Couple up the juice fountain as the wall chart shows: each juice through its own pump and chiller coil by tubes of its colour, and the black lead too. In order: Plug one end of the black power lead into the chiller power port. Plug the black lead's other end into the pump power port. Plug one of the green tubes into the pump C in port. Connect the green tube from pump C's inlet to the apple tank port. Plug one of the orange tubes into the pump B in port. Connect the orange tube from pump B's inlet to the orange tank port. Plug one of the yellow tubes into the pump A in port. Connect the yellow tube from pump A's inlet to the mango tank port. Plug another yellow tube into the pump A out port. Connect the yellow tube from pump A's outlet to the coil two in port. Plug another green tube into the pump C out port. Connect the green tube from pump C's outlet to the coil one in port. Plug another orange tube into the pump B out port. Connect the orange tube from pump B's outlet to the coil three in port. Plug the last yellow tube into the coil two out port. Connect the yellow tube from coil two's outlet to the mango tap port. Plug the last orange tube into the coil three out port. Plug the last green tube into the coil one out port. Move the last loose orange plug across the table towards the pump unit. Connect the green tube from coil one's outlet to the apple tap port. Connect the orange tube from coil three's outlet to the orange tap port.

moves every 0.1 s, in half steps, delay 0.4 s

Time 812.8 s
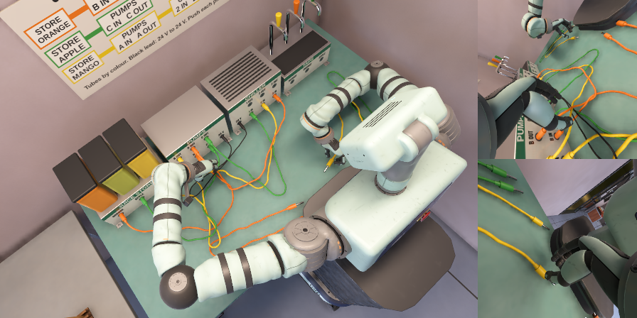C567 R555767358495600492581499441020t512523604i518555605m504555605e592732417 L448742337493599509422500437039t513487604i517435606m504435606e449686252

hold
R503498500 L506496502
R504498501
hold
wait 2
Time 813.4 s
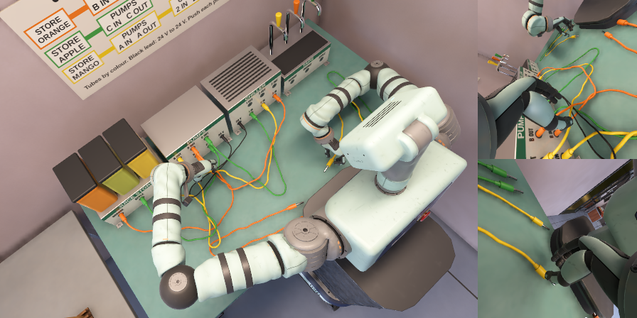C567 R555767358495600492581499441020t512523604i518555605m504555605e592732417 L448742337493599509423500437039t513487604i517435606m504435606e449686252

R502508501
R502518501
R502528501498500499500
R503534500
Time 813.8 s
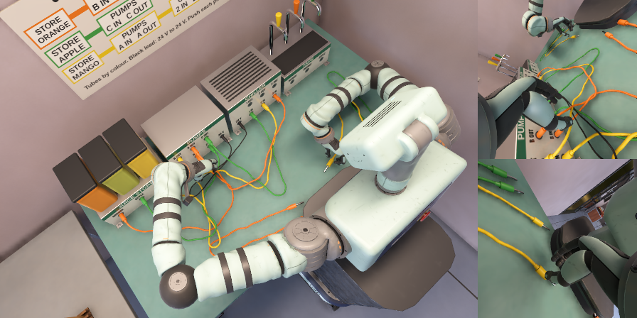C567 R556767359495600492581499441020t512523604i518555605m504555605e593732418 L448741338493599509422500437039t513487604i517435606m504435606e448686252

R503528500
R503516500
R503506500
hold
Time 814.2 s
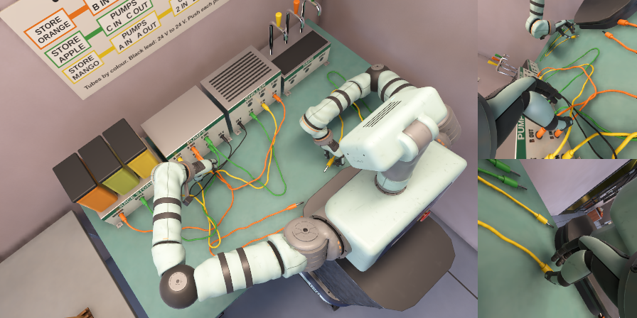C567 R555771359495599491581498442020t512523604i518555605m504555605e594735417 L448741338493599509423500437039t513487604i517435606m504435606e448686252

Rt501504500i500498500m500499500
Rt501511497i500494498m500497499
Rt502518495i499489497m500494498
Rt502516495i499490497m500494498
R501498498
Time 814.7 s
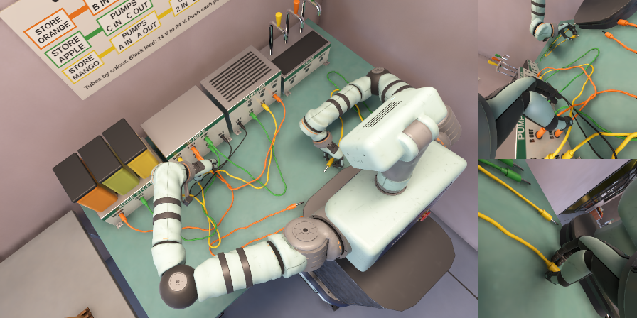C567 R556776359495599491581498442020t512523604i518555605m504555605e595738415 L448741338493599509423500437039t513487604i517435606m504435606e448686252

Ri500490497m500495499
Rt501513495m500494498
Rt501514495i500489496
R503496500
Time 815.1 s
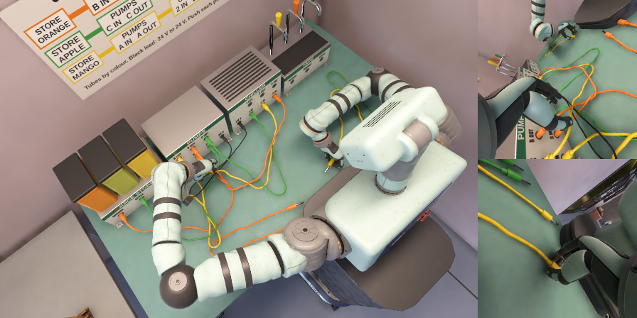C567 R556776359495599491581498442010t513529603i517552604m503553604e595738415 L448741338493599509423500437039t513487604i517435606m504435606e448686252

R503486500
R500470500
R500444500t501512496i499492497m500495498
R497426503500504500500t501509497i499493498m500496499e486452520
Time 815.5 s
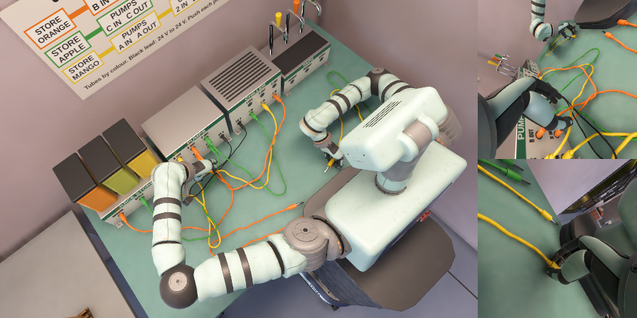C567 R556776359496599491581498441010t513529603i518551604m503552605e595738415 L448741338493599509423500437039t513487604i517435606m504435606e448686252

R488436514500516500500t501510497
R478458523500528500500t501512496i500491497m501495498
R471476528500534500500t501513496
R469486528499536502500t501514495i500490497m501494498
